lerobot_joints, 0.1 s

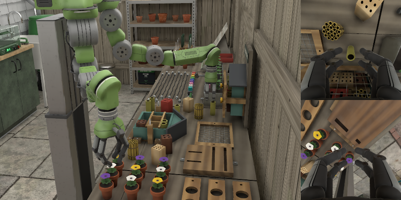R joints 61 -13 85 40 121 148 -166, 293 -573 208, 1 1 -100, -71 -70 -1, 20, tips 19 -18 147, 18 18 147, -18 18 146, -18 -18 147. L joints 13 17 49 31 139 119 36, 594 318 112, 0 0 -100, 0 100 0, 41, tips 18 29 147, 18 -29 147, -18 -28 147, -18 28 146. Torso joints 821. Base. Camera 609 -1493 771, -18 92 -35, 98 18 -3
{"right_j1.pos": 61.0, "right_j2.pos": -12.6, "right_j3.pos": 84.8, "right_j4.pos": 40.3, "right_j5.pos": 120.6, "right_j6.pos": 147.9, "right_j7.pos": -165.7, "right_grip.pos": 16, "right_thumb_x.pos": 18.8, "right_thumb_y.pos": -18.1, "right_thumb_z.pos": 146.8, "right_index_x.pos": 18.4, "right_index_y.pos": 17.7, "right_index_z.pos": 146.5, "right_middle_x.pos": -18.4, "right_middle_y.pos": 17.8, "right_middle_z.pos": 146.5, "right_ring_x.pos": -18.4, "right_ring_y.pos": -17.9, "right_ring_z.pos": 146.6, "left_j1.pos": 13.3, "left_j2.pos": 17.1, "left_j3.pos": 49.2, "left_j4.pos": 30.9, "left_j5.pos": 139.5, "left_j6.pos": 119.4, "left_j7.pos": 36.0, "left_grip.pos": 33, "left_thumb_x.pos": 18.3, "left_thumb_y.pos": 28.9, "left_thumb_z.pos": 146.6, "left_index_x.pos": 18.4, "left_index_y.pos": -28.6, "left_index_z.pos": 146.8, "left_middle_x.pos": -18.4, "left_middle_y.pos": -28.3, "left_middle_z.pos": 146.7, "left_ring_x.pos": -18.4, "left_ring_y.pos": 28.4, "left_ring_z.pos": 146.3, "t1.pos": 821.0, "forward.pos": 0.0, "left.pos": 0.0, "turn_left.pos": 0.0}

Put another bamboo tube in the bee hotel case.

{"right_j1.pos": 61.0, "right_j2.pos": -12.6, "right_j3.pos": 84.9, "right_j4.pos": 40.3, "right_j5.pos": 120.6, "right_j6.pos": 147.9, "right_j7.pos": -165.7, "right_grip.pos": 16, "right_thumb_x.pos": 18.8, "right_thumb_y.pos": -18.3, "right_thumb_z.pos": 146.9, "right_index_x.pos": 18.4, "right_index_y.pos": 18.0, "right_index_z.pos": 146.6, "right_middle_x.pos": -18.4, "right_middle_y.pos": 18.1, "right_middle_z.pos": 146.6, "right_ring_x.pos": -18.4, "right_ring_y.pos": -18.4, "right_ring_z.pos": 146.6, "left_j1.pos": 13.4, "left_j2.pos": 16.9, "left_j3.pos": 46.9, "left_j4.pos": 31.6, "left_j5.pos": 140.9, "left_j6.pos": 116.7, "left_j7.pos": 37.4, "left_grip.pos": 33, "left_thumb_x.pos": 18.3, "left_thumb_y.pos": 29.2, "left_thumb_z.pos": 146.6, "left_index_x.pos": 18.4, "left_index_y.pos": -28.1, "left_index_z.pos": 146.8, "left_middle_x.pos": -18.4, "left_middle_y.pos": -28.8, "left_middle_z.pos": 146.7, "left_ring_x.pos": -18.4, "left_ring_y.pos": 28.2, "left_ring_z.pos": 146.4, "t1.pos": 821.0, "forward.pos": 0.1, "left.pos": 0.0, "turn_left.pos": 0.0}
